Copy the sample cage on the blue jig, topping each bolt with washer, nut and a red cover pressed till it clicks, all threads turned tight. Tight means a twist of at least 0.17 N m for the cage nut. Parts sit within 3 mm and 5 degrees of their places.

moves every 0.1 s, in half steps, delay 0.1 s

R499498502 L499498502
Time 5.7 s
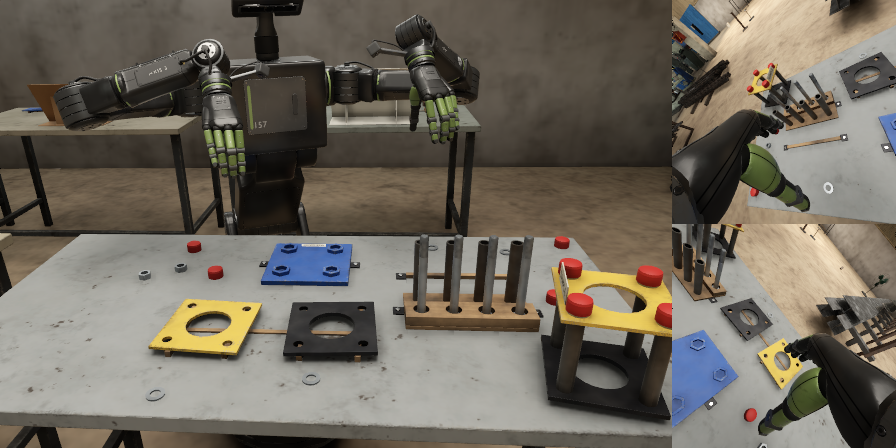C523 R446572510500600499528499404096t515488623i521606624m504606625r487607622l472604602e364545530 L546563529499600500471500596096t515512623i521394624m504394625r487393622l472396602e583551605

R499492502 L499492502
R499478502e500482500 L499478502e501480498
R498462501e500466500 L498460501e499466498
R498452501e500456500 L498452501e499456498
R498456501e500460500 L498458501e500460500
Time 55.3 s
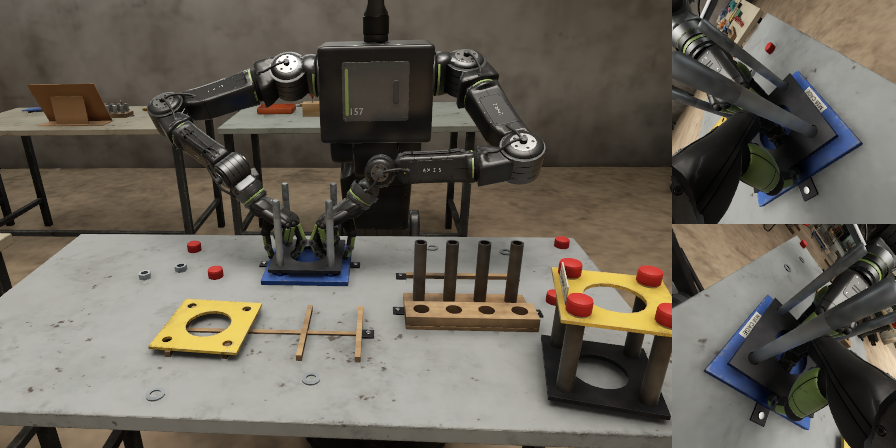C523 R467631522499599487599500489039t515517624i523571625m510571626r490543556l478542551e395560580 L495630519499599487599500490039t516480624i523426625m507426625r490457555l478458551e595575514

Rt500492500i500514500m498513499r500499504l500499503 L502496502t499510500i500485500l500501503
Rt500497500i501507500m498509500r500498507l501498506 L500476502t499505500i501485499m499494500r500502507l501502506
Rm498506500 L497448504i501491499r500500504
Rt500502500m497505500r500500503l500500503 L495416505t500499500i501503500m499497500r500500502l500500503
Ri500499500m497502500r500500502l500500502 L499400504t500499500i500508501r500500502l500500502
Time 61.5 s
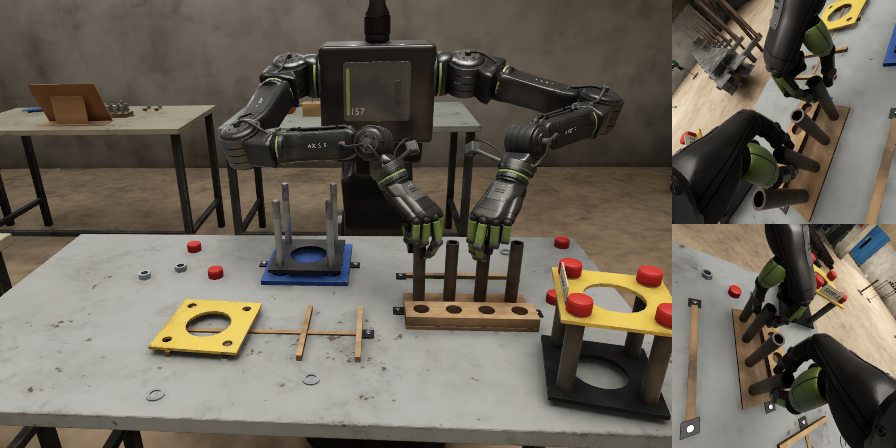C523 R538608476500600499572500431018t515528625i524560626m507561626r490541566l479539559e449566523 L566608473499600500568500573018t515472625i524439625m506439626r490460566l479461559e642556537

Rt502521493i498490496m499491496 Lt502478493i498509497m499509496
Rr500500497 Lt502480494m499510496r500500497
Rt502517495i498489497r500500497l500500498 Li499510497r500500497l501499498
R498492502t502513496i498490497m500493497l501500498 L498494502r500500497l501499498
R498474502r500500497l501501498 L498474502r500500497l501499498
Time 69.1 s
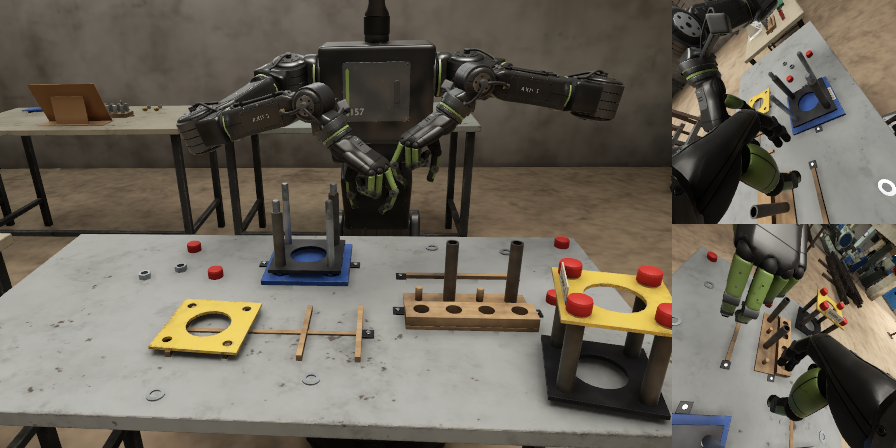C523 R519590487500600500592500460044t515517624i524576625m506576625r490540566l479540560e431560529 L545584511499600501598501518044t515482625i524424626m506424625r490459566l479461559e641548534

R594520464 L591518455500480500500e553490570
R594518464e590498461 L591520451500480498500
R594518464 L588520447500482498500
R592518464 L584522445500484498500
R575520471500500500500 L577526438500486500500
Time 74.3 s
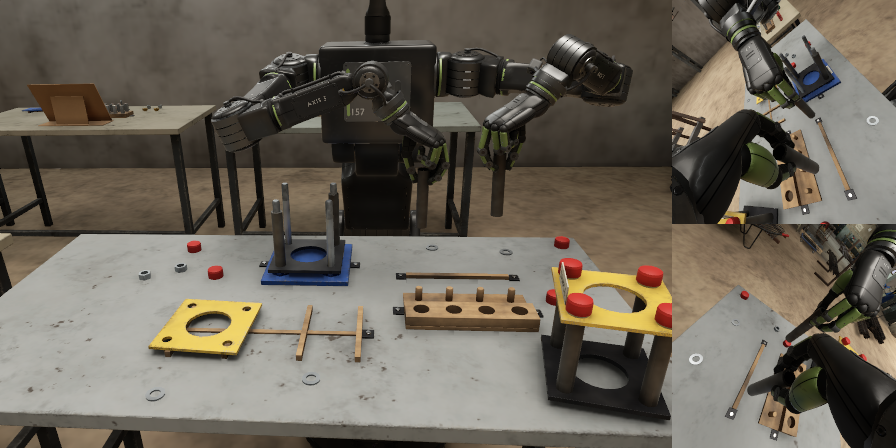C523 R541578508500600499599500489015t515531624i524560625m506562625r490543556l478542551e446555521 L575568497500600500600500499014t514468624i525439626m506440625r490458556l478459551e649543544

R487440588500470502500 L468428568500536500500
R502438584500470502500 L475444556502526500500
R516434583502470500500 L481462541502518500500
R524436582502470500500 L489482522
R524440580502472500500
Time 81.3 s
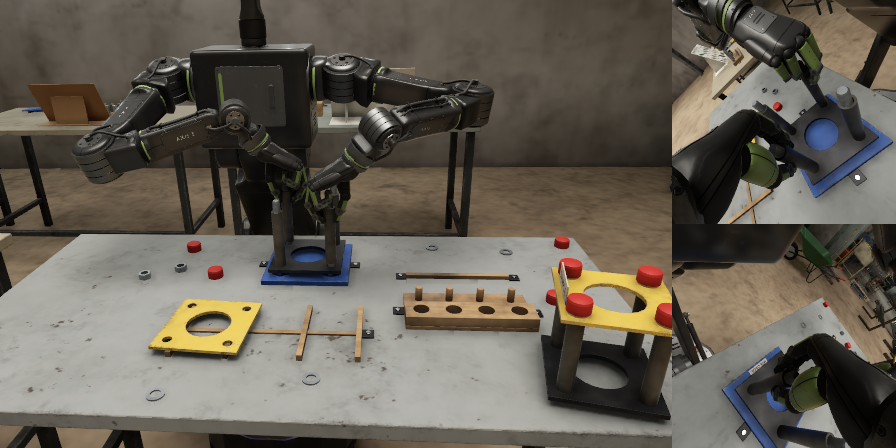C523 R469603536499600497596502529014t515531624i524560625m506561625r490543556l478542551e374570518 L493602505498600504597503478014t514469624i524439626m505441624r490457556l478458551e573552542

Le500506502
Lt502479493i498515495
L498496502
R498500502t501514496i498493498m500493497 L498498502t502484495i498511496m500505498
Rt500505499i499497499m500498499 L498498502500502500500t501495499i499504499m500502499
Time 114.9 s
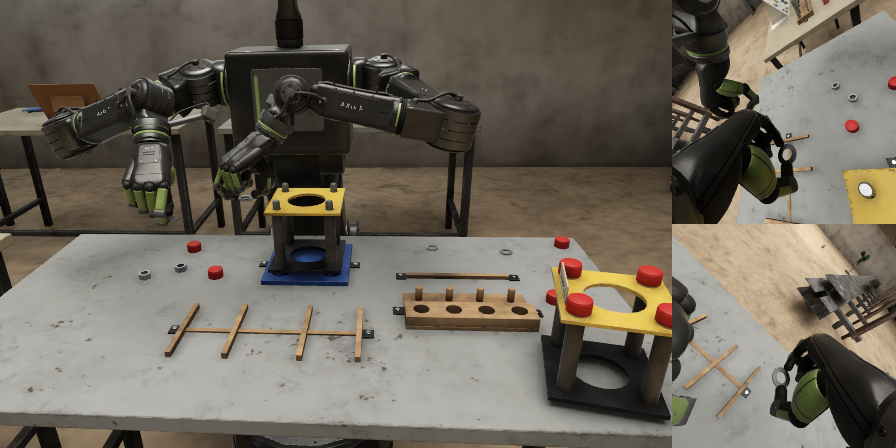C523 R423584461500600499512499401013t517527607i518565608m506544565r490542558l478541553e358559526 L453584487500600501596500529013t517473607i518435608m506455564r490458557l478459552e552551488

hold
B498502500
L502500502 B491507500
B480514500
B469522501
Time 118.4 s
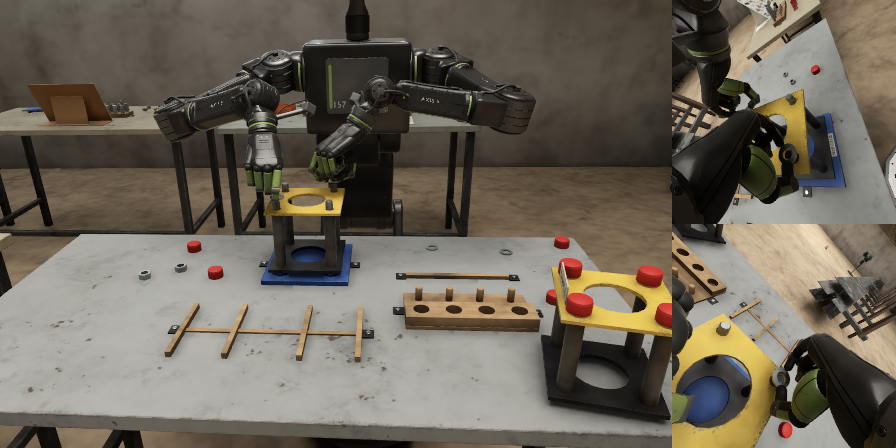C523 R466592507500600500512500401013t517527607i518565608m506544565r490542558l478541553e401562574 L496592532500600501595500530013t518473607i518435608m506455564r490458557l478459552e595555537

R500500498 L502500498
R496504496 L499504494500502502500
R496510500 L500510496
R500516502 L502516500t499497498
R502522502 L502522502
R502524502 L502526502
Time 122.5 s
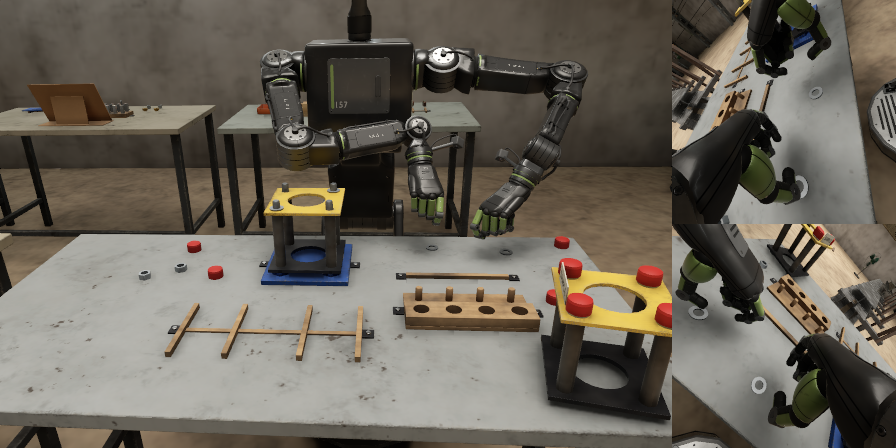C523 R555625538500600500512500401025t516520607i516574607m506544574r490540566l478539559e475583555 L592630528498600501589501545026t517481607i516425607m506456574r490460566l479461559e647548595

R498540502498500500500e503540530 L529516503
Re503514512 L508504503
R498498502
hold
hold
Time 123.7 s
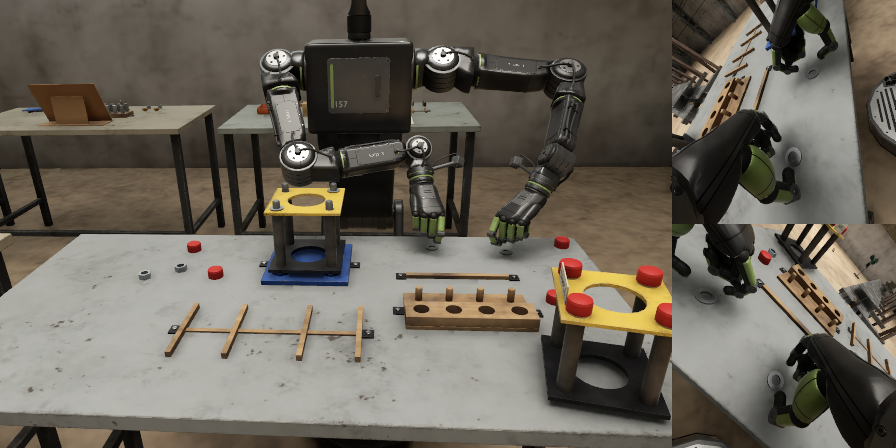C523 R556632538500600499512499401025t516520607i516574607m506544574r490540566l478539559e475588559 L597632528498600501589501546026t517481607i516425607m506456574r490460566l479461559e647547595

R498504500 L498504502
R496514500e501512508 L496514500
R496522500e500520516 L496522498498500498500
R496524500500498500500e500522518 L496526500
R498522500e500516516 L496522500
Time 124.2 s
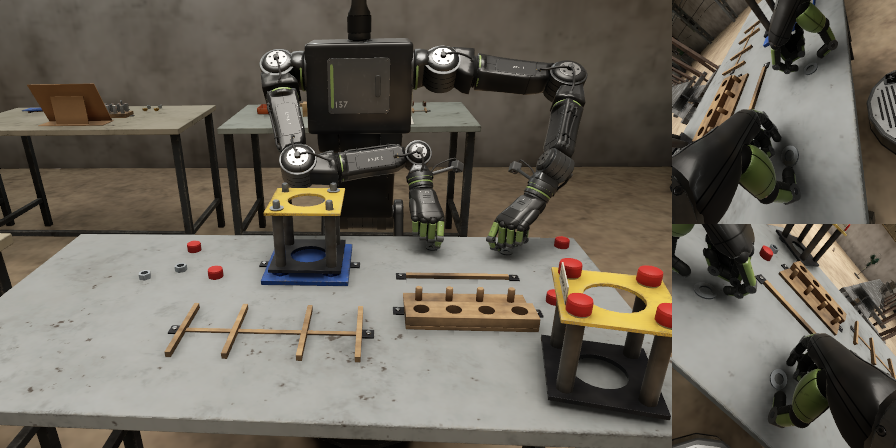C523 R556637538500600499512499401025t516520607i516574607m506544574r490540566l478539559e474592562 L597637528499600500589501546026t517481607i516425607m506456574r490460566l479461559e647549594

R498516500 L496516502
R498508500 L498508502
Li500500501
R498504502
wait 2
R498502502t501504500i501496501 L498504502t500496500i500504501
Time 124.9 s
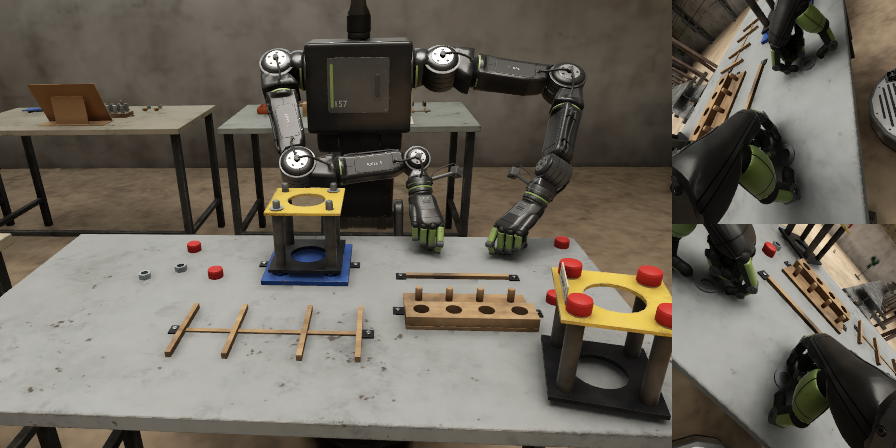C523 R556639538500600498513498401024t516520606i516574607m506544574r490540566l478539559e474593563 L597639527499600500589501546025t516481606i517426607m506456574r490460566l479461559e646550593

L498502502
Ri501496501 Li500504501
Rt500503500i500496501 Li500504501
Ri500496501 Li500504501
Rt500502500i500496500 Lt501497501i501504501
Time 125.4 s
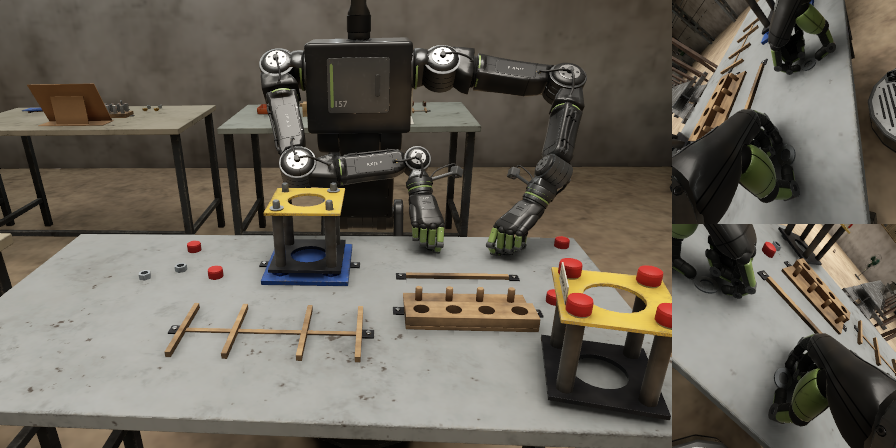C523 R556639538500600498513498401016t517525606i517568607m506544574r490540566l478539559e474593563 L597639527498600500589501546019t516477606i517431607m506456574r490460566l479461559e646550593

R496500504t500494500i499507500 L500500504t500504501i499494501
R496490504t500492500i499510500 L500492504t500505500i499491500
R498478502t500492500i499510500 L498480502t499506500i498490500
R498466500t499498500i499503500 L496468500i499495500
R498464502t500501500i500499500 L498464502t499500500i500501500
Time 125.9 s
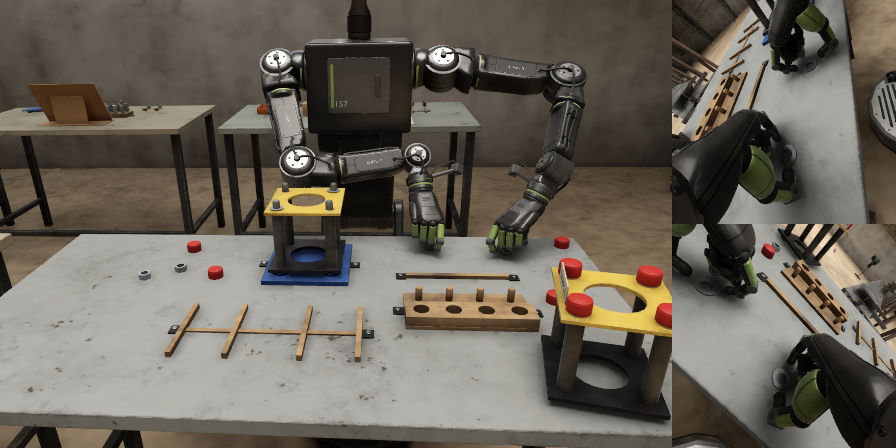C523 R556635538500600499513499401028t517518606i516577607m506544574r490540566l478539559e474592562 L597636527499600500589501546028t516482606i516423607m506456574r490460566l479461559e647549594

R498476502 L498476504t500499500
Rt500501500 L498490502
hold
hold
hold
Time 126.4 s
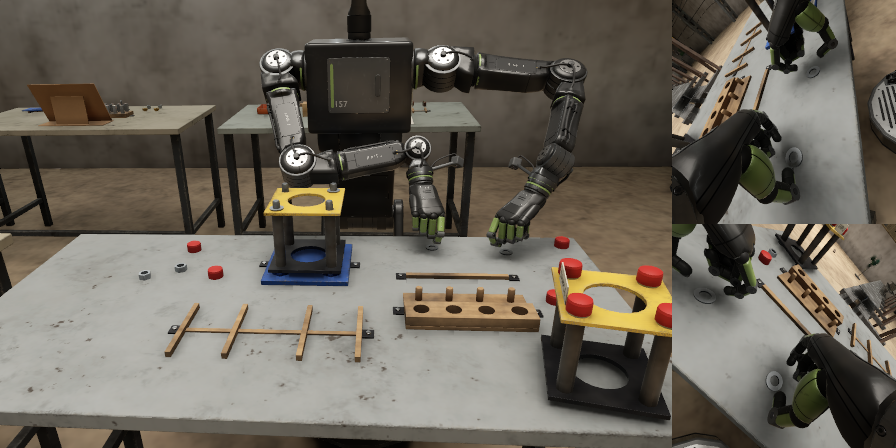C523 R556632538500600499513499401025t516519606i516575607m506544574r490540566l478539559e475591562 L597633527499600500589501546026t516481606i516425607m506456574r490460566l479461559e647548595

hold
R493494507500512500500
R485490510500522500500
R485494512500524500500
R487502510500520500500
R493504505500512500500
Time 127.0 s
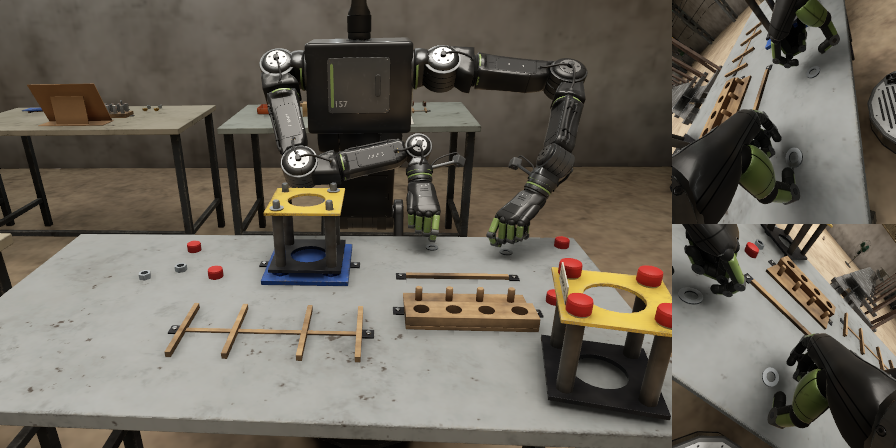C523 R553631539500600499499499400025t516519606i516575607m506544574r490540566l478539559e476593564 L597633528499600500589501546026t516481606i516425607m506456574r490460566l479461559e647548595

hold
hold
hold
R506508499 L496508502
R511520495 L496520500502502500500
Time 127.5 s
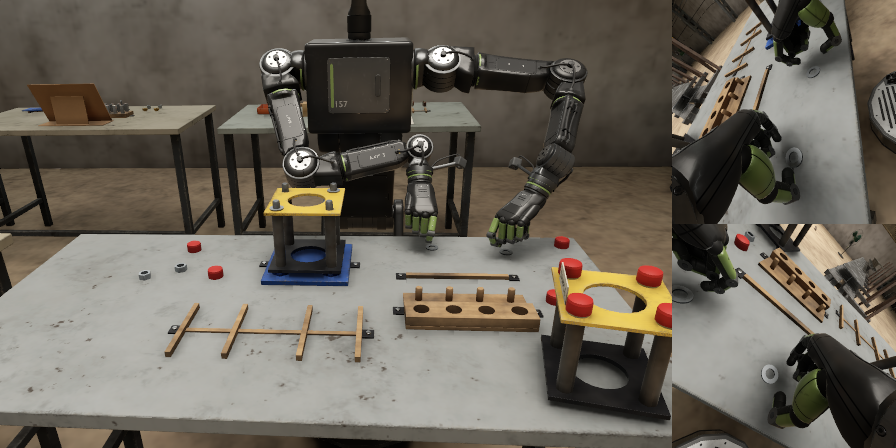C523 R553633539500600499495499400025t516519606i516575607m506544574r490540566l478539559e477593564 L597634528499600500589501546026t516481606i516425607m506456574r490460566l479461559e647548595

R511526495e514500502 L498526500
R510524497e510500501 L500522502
R504516500 L498516502
R500508500 L496508502
R498504502 L498504502
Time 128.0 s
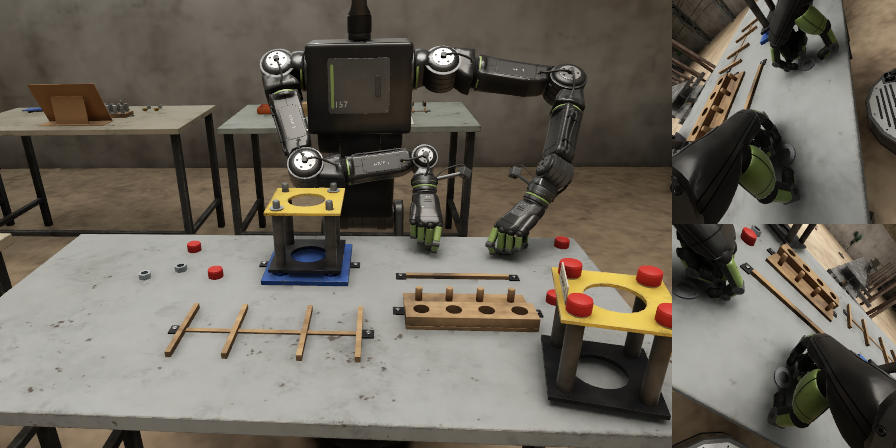C523 R556638538500600499495499400025t516519606i516575607m506544574r490540566l478539559e479594565 L597639527499600501589501545025t516481606i517426607m506456574r490460566l479461559e646551593

Lt501500500
Li500499501
R498500500t500501500i500499501 Lt502500500
Rt500504500i500496500m500500497r500500497l501501498 Lt501496500i500504501
L498502502
Rt500503499m500500497r500500497l501501497 L498500502
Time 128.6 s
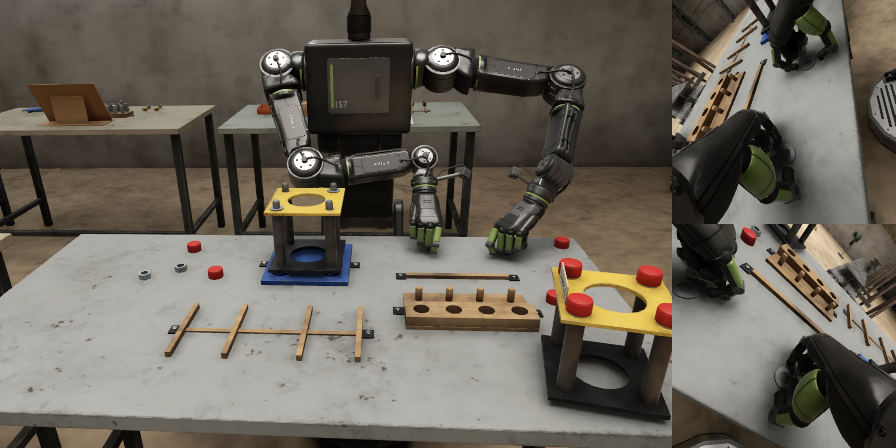C523 R556639538500600499495499400021t516522606i517572607m506544572r490540564l479540558e479594565 L597639527498600501589501545022t517479606i517429607m506456574r490460566l479461559e646551593

R498500502t500502499i500498500m500500497r500500497 Li500504501
Rm500500497l500500498 Lt500499500i500504501
Rt500502500i500497500m500500497r500500497l500500498 Lt500497500i500504501
Rt501502500m500500497r500500497l500500498 Lt500496501i500504501
R498498502t501502500i500498500 L500500504t500502501i499493501
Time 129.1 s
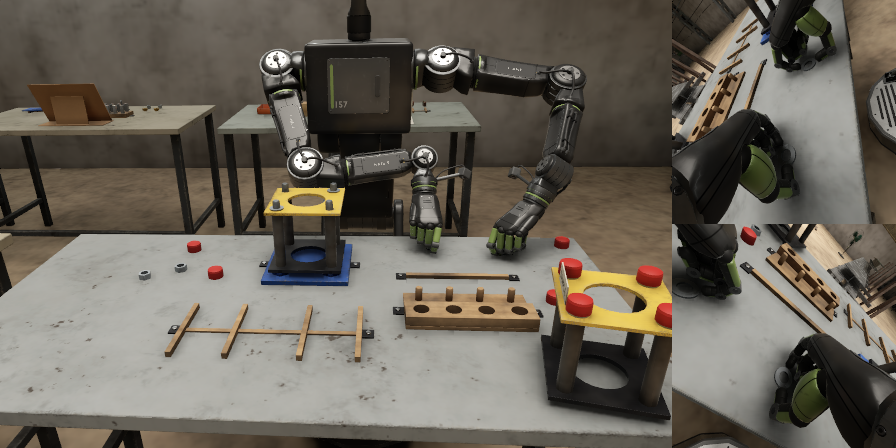C523 R556639538500600499495499400016t516525605i517569606m506544567r490540560l478540554e479594565 L597639527498600501589501545015t517475606i517434607m506456574r490460566l479461559e646551593

R498488502t501500500i500500501m500499500r500501500 L500492504t500507501i499490501
R498478502t500496501i500504501m500499504r500501503l500500502 L500480504t499508501i498488500
R498466502t499494501i499506501m500500506r500499504l501498503 L498468500t499505500i499493500
R498462502m500500506l501499505 L498464502t500501499i500500499
R498474502r500499503 L498474502t500499499i500503500
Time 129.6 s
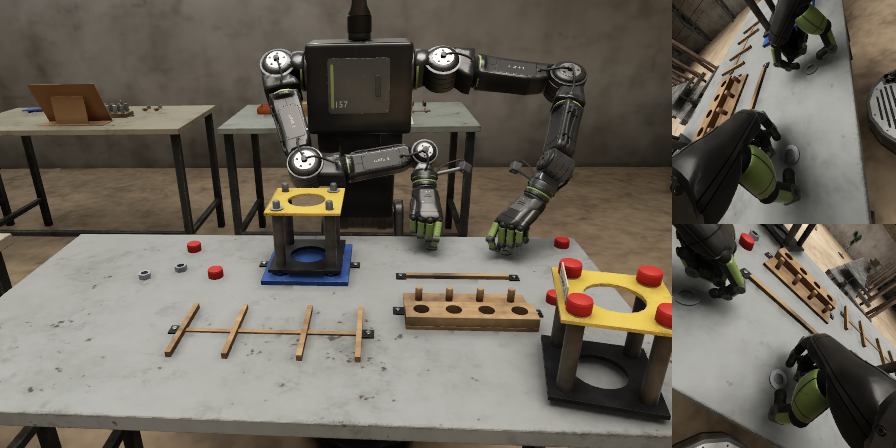C523 R555633538500600499495499400023t516521606i517574608m506543572r490539563l479539557e479593564 L597634527499600501589501545028t516482607i516422608m506456574r490460566l479461559e647549595

R500488502m500500502
Rt500499500l500500501
Rr500501501
Rr500501501
Rr500501501
L496502502
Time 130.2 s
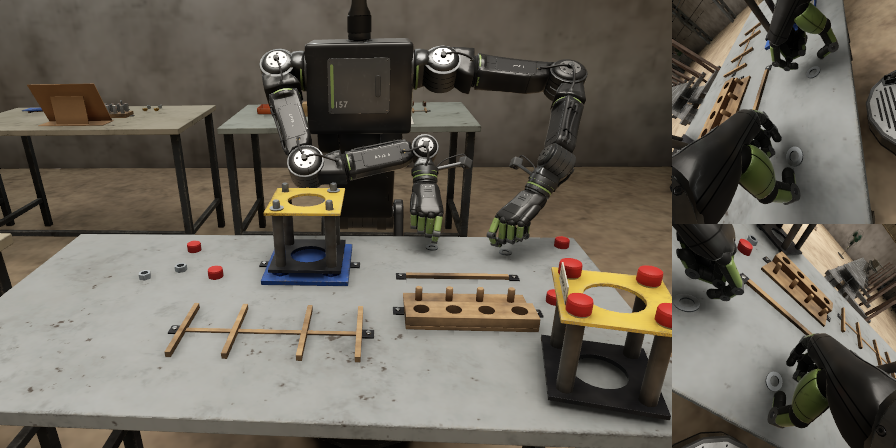C523 R556632538500600499495499400024t516519606i516574608m506543574r490540565l479539559e479592564 L597633527499600501589501545026t516481606i516425608m506456574r490460566l479461559e647548595

L496514504498498500500
L496524504
L496526502
L496520502
L496514502
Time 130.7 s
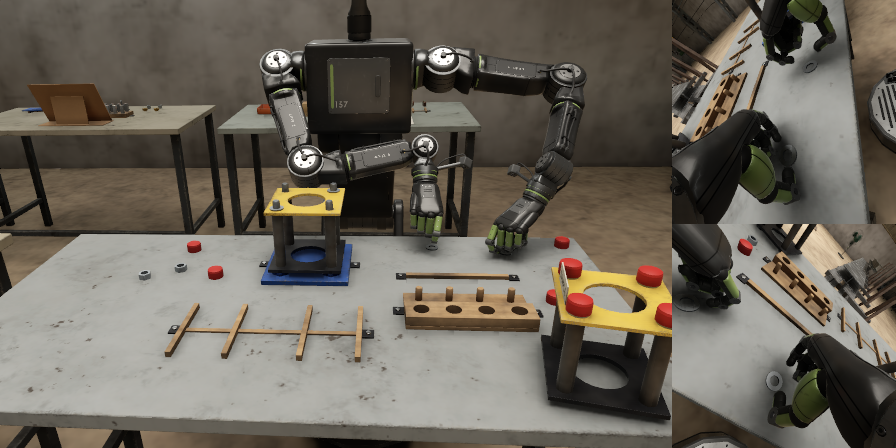C523 R556632538500600499495499400024t516519606i516574608m506543574r490540566l479539559e479592564 L597638527498600500589501546026t516481606i516425608m506456574r490460566l479461559e647550593

L496508502
hold
Li500499501
Lt501499500
hold
Lt500496500i500504501
L498502504
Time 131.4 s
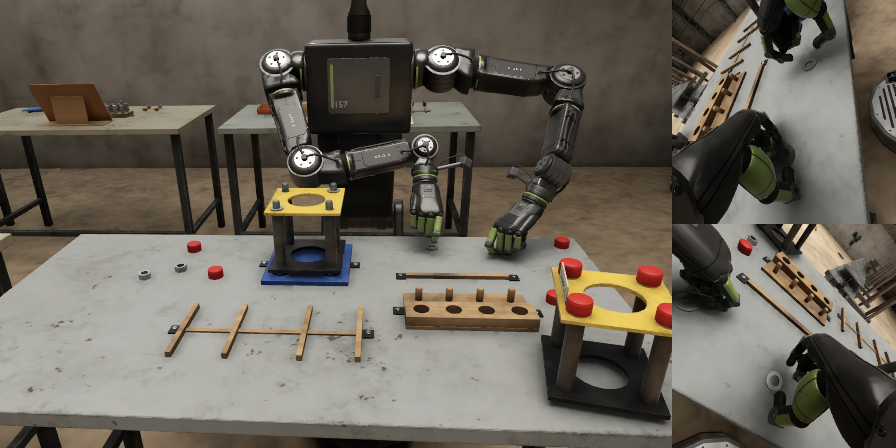C523 R556632538500600499495499400024t516519606i516574608m506543574r490540566l479539559e479592564 L596639527498600500589502546024t517480606i517427607m506456574r490460566l479461559e646551593

L500500504i500504501
Li500504501
Lt501497501i501504501
Lt501497500i501504500
Lt501497500i501504500
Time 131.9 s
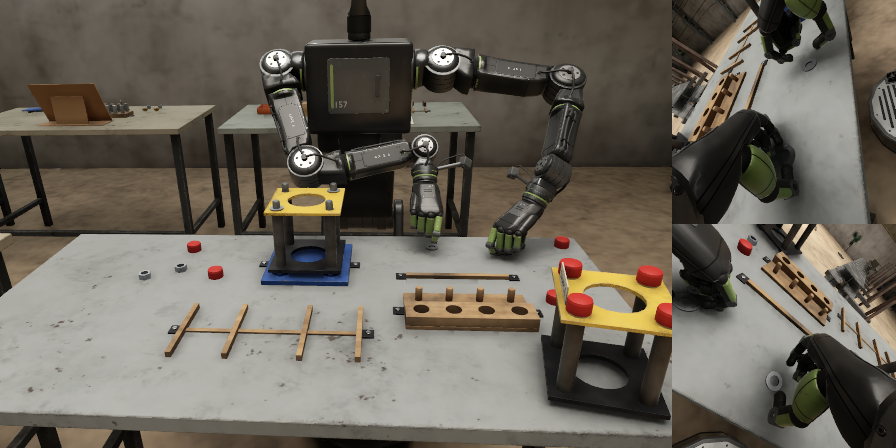C523 R556632538500600499495499400024t516519606i516574608m506543574r490540566l479539559e479592564 L596639527498600500589501546016t517475606i518433607m506456574r490460566l479461559e647551593

L498496502t499506500i498491500
L498486502t499508501i498489500
L498474502t499507500i498488500
L498466502t500502500i500497500
L498468502i500502500
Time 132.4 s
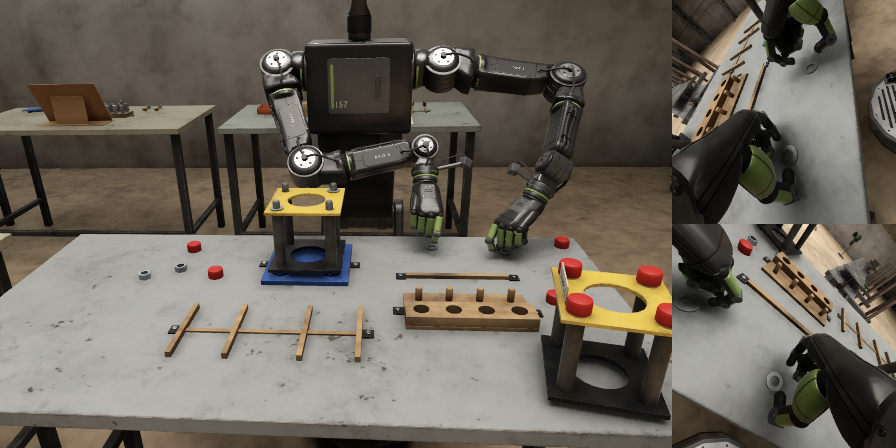C523 R556632538500600499495499400024t516519606i516574608m506543574r490540566l479539559e479592564 L597635528499600500589501546028t516482607i516422607m506456574r490460566l479461559e647549595

L498482502t500499500
hold
hold
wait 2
R498510502498502498500
R496522502
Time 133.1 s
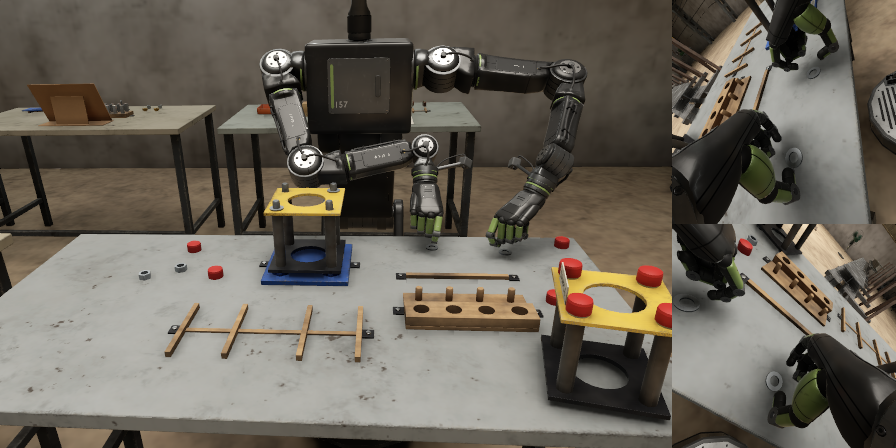C523 R556632538500600499495499400024t516519606i516574608m506543574r490540566l479539559e479593564 L597633528499600500589501546026t516481607i516425607m506456574r490460566l479461559e647548595

R496526502
R498524502
R498518502
R498512502
hold
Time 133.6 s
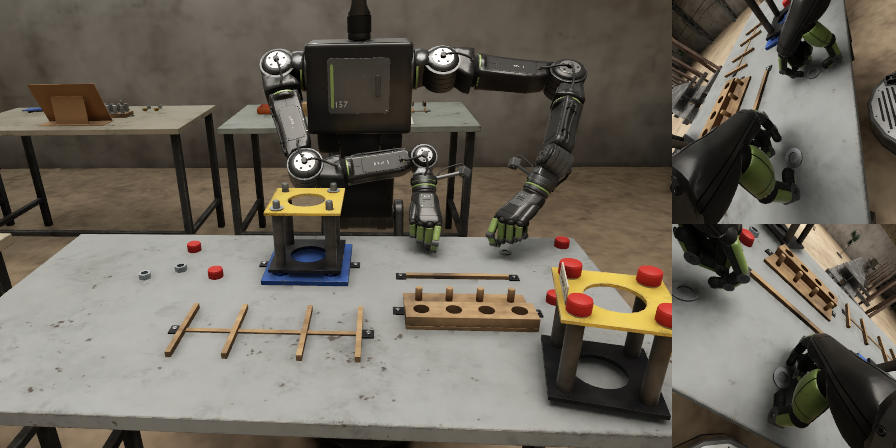C523 R556638538501600498494498400024t516519606i516574607m506543574r490540566l479539559e479595566 L597633528499600500589501546026t516481607i516425607m506456574r490460566l479461559e647548595

hold
Rt501504500i501496501
hold
Ri500496500
R498502502t500502500i500495500
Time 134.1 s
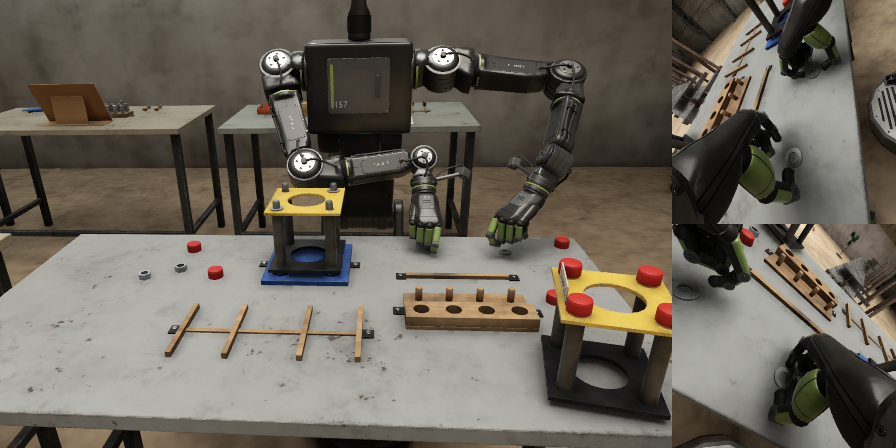C523 R556638538501600498494498400019t517523606i517570607m506543574r490540566l479539559e479595566 L597633528499600500589501546026t516481607i516425607m506456574r490460566l479461559e647548595

Rt500503500
Ri500496501
Rt500503501i500496501
Rt500503501i500496501
Rt500501500i500498500
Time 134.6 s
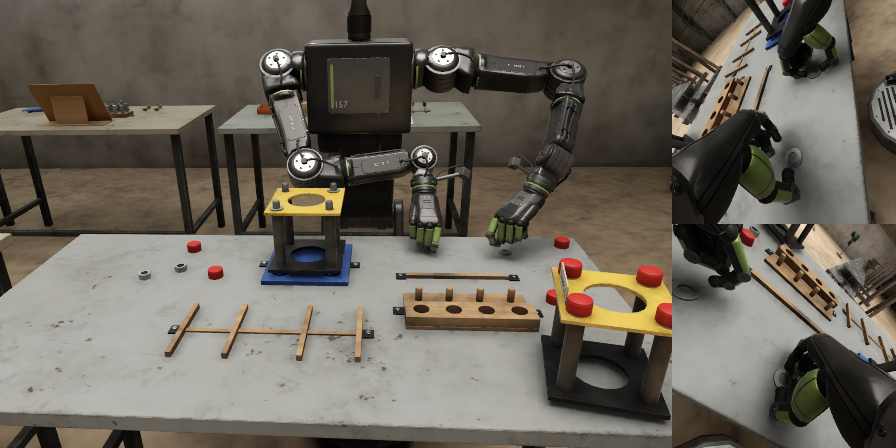C523 R556638538501600498494498400014t517526607i517565608m506543574r490540566l479539559e479595566 L596633528499600500589501546026t516481607i516425607m506456574r490460566l479461559e647548595

Rm500500499
Rt501503498i501497498m500500497r500500497l500500498
Rt500503499l501500497
Rt500504499i501495499m500500497r500500497
Rt500503499m500500497r500500497l501501497
hold
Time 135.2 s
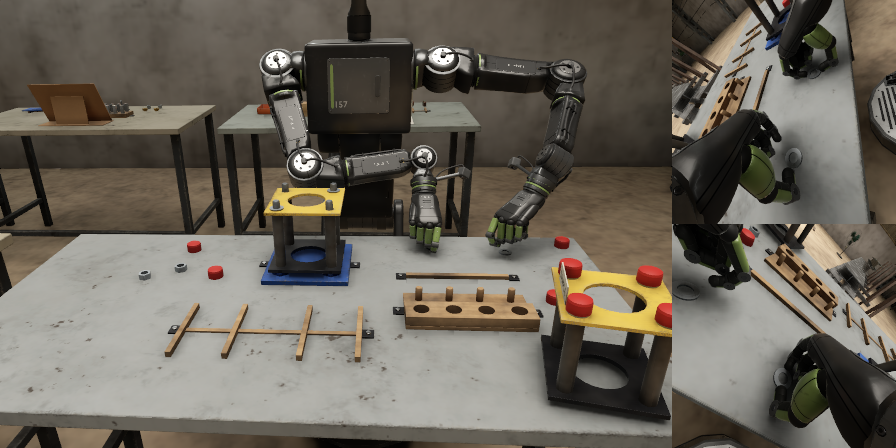C523 R556638538501600498494498400013t518527606i518566607m506543571r490540562l479539557e479595566 L596633528499600500589501546026t516481607i516425607m506456574r490460566l479461559e647548595

R498500502m500500497r500500497l500500498
R498492502m500500497l500500498e503492494
R498482500
R500468498500498500500t499504498m500501498r499501498l500501499
R499456492500496500500
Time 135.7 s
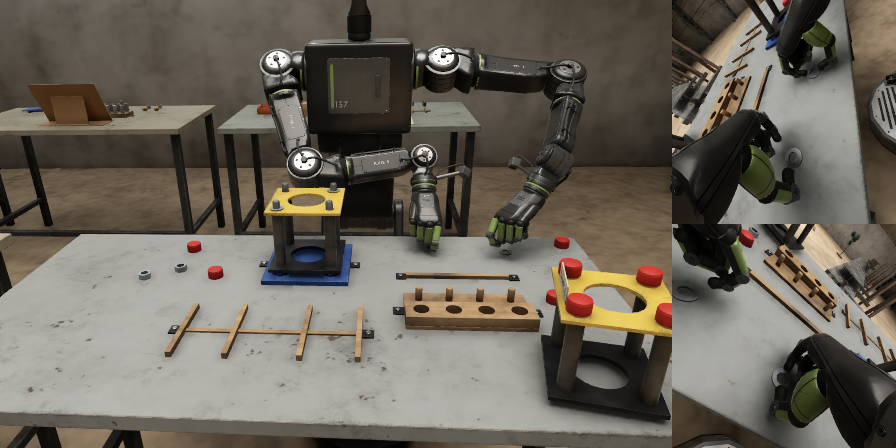C523 R555636538501600498494498400012t518527607i518565608m507543566r490540559l479540553e479593564 L597633528499600500589501546026t516481607i516425607m506456574r490460566l479461559e647548595

R500432482500492500500
R499410472500488500500e497448458
R496398466500486500500t500503499i501494498m500500499r500502499l500501499e489416439
R490398465500484500500e480398434
R482398468500480500500e467388437
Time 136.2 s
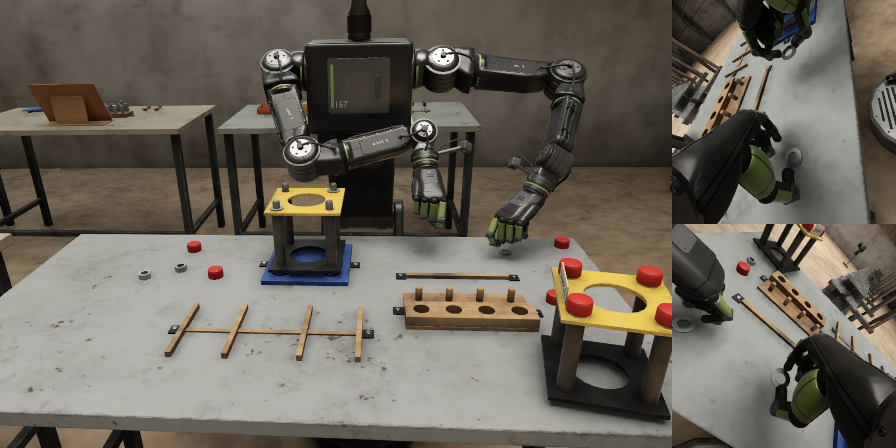C523 R555616531501600498504498400012t517527607i518565609m506544565r490542557l478541552e476577552 L597633528499600500589501546026t516481607i516425607m506456574r490460566l479461559e647548595

R469402473500476500500e452388447
R446416482500472500500e428420466
R421432493502470500500e403454483
R404454503502468500500e383476497
R396470510500464500500
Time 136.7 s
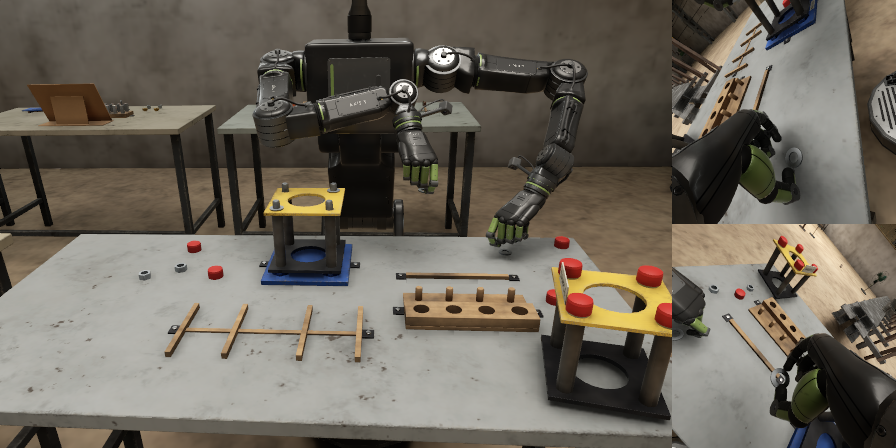C523 R542594526500600499528499404012t517527607i518565609m506544564r490543557l478541552e454558544 L597633528499600500589501546026t516481607i516425607m506456574r490460566l479461559e647548595

R395478514500462500500
R395484516500462500500
R395484516500462500500
R393484516502462500500
R393486516502462500500e384482574
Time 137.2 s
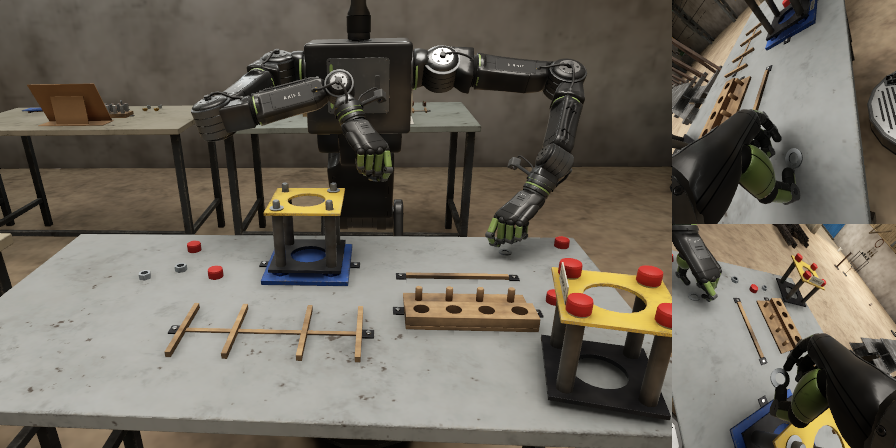C523 R514589529501600499560499420012t517527607i518565609m506544564r490543557l478541552e419556555 L596633528499600500589501546026t516481607i516425607m506456574r490460566l479461559e647548595

R393488516500462500500e393478583
R393490516500464500500
R391494517500466502500
R391498517500466502500
R397506516502468500500
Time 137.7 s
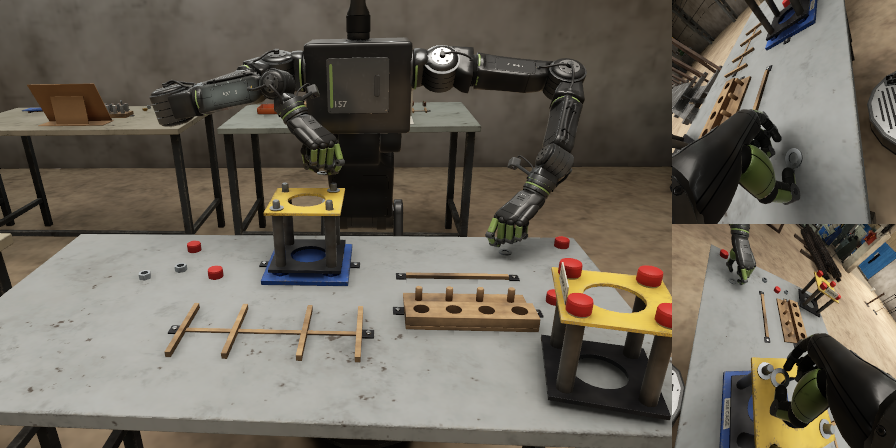C523 R485587533500600499583499444012t517527607i518565609m506544564r490543557l478541552e394552579 L596633528499600500589501546026t516481607i516425607m506456574r490460566l479461559e647548595

R417520514502472500500
R441528511500478500500
R468520506
R488508503500496502500
R498500502
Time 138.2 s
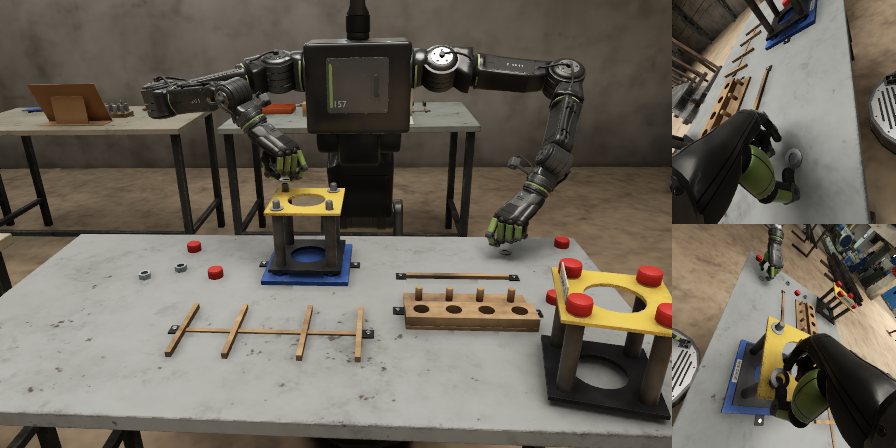C523 R469592535501600500592499460012t517527607i518565609m506544564r490543557l478541552e388552591 L596633528499600500589501546026t516481607i516425607m506456574r490460566l479461559e647548595

hold
R500498500
R500502498 L498496502
R501506494
R502510496498498500500
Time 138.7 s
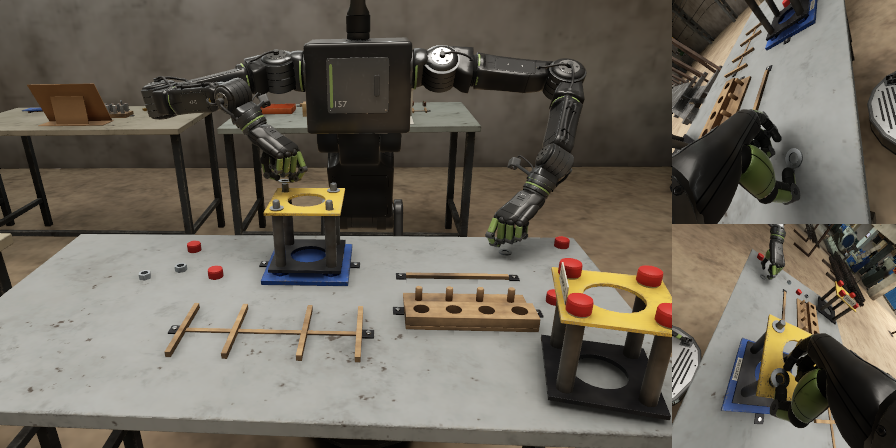C523 R469593534500600500592500460012t517527607i518565609m506544564r490543557l478541552e389552590 L596633528499600500589501546026t516481607i516425607m506456574r490460566l479461559e647548595

R500516500
R498522502
R498526502
R500516502
R500506502
